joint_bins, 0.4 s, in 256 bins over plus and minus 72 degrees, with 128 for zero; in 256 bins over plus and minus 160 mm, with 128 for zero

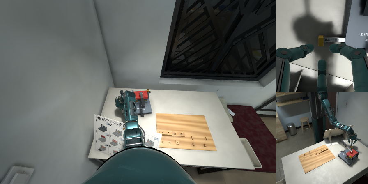R joints -12 28 67 34 -72 116, 565 154 93, 6 -2 -100, -33 -94 -1, 37, tips 0 -28 153, 23 14 152, -22 13 152. Torso joints 785. Base. Head 4 50. Camera 107 5 875, 64 5 -77, 7 -100 0

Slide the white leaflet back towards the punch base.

125 127 157 130 107 138 65 128 128 128 128 128 128 128 128 128 128 128 128 128 128 128
